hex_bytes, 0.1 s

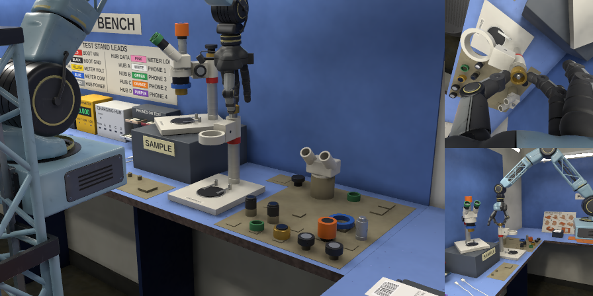R 26 330 1552, 2 100 4, 19 -4 98, 29, tips 0 -28 175, 30 94 176, 0 24 177, -30 95 176. Base. Camera 599, 0 29 96, 100 2 0

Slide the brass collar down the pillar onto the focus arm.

8037F983E800800800E84800800800800800800800800800800800800800800800
